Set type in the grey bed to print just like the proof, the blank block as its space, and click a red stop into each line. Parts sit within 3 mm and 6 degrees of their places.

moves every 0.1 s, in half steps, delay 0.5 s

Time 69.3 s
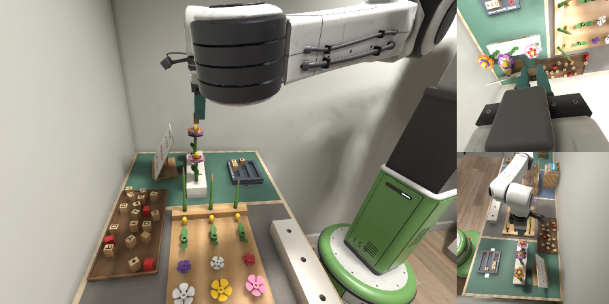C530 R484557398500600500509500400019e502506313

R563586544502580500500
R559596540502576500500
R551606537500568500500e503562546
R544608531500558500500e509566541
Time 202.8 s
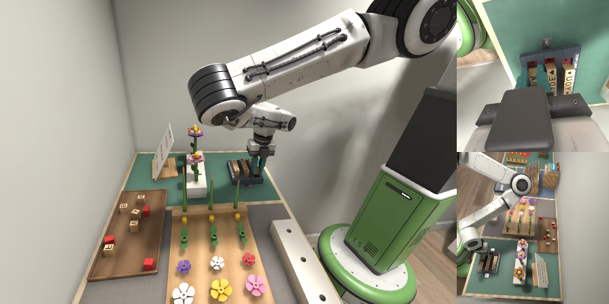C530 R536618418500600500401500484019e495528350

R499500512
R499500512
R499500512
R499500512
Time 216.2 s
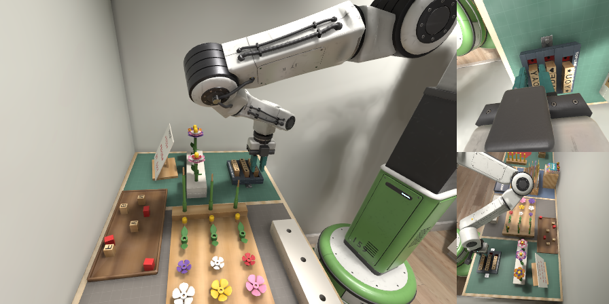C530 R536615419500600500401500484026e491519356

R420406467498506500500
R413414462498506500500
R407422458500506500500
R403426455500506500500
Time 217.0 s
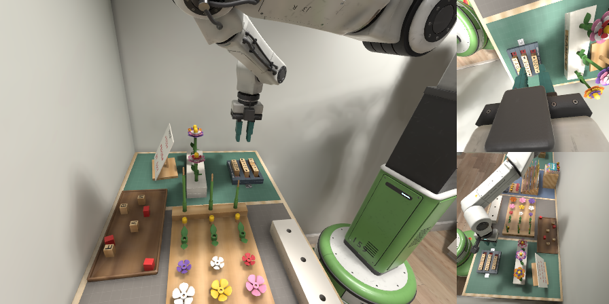C530 R515579411500600500401500489026e490480340

R414484410500506500500e539518425
R423500399498506500500e539520429
R434516392
R446530387498504502500
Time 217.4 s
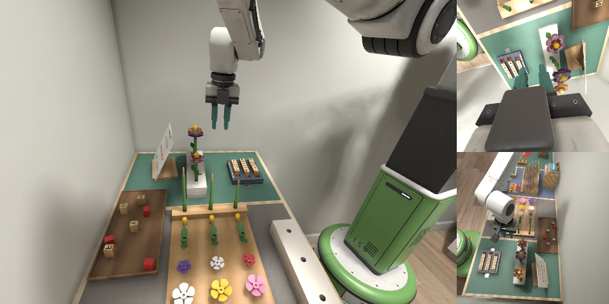C530 R495565399500600500400500493026e498465324

R456544387500504502500
R466554388
R474564391500502500500
R481570395
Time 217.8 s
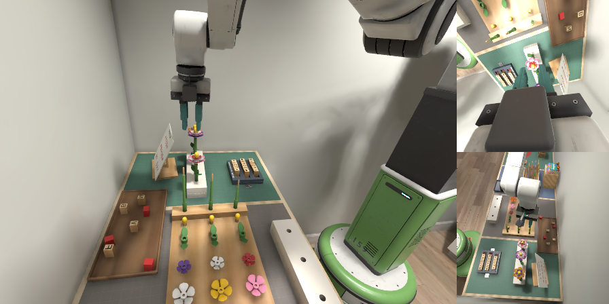C530 R476561380500600500400500497026e507466309

R485578401
R487584405
R492592412
R493598422
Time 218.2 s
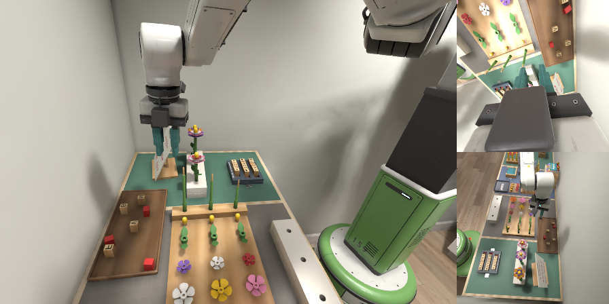C530 R466570356500600500400500499026e515472297

R494598444
R498592464
R499576482
R499558490e500552506
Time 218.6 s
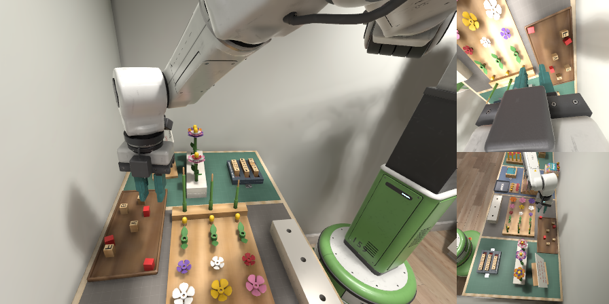C530 R463587335500600500400500500026e521482290

R500534496e510542499
R500516498e512532497
R498504498
R500502500
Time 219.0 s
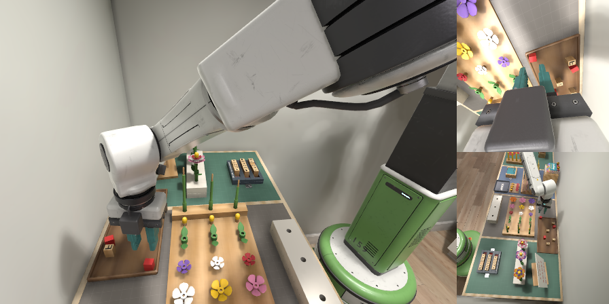C530 R462605323500600500400500500026e522497289

hold
hold
hold
R500508500
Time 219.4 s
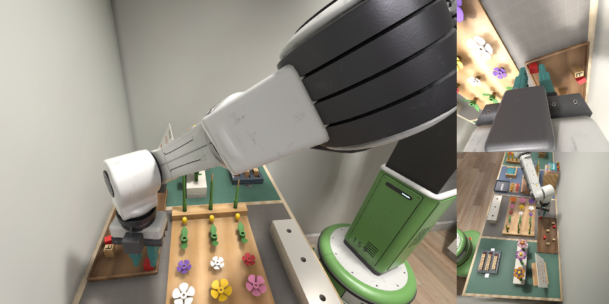C530 R462616320500600500400500500026e523506289

R500518500
R500524500
R500524500
R500518500
R500510502500500500484
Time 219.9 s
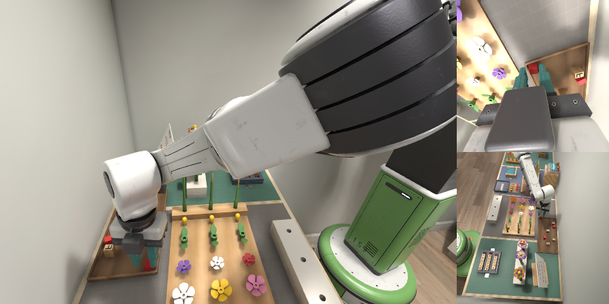C530 R462616320500600500400500500026e523506289

hold
hold
hold
hold
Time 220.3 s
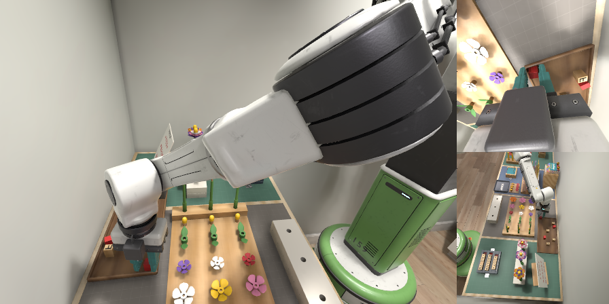C530 R462621320500600500400500500026e523510290

hold
hold
hold
R502488500
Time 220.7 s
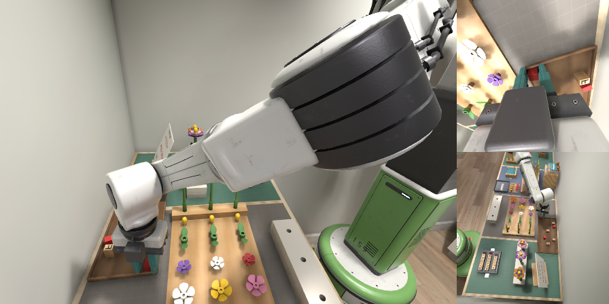C530 R462622321500600500400500500025e523511291

R502474500
R500460500
R500448500
R500436504
R499424510
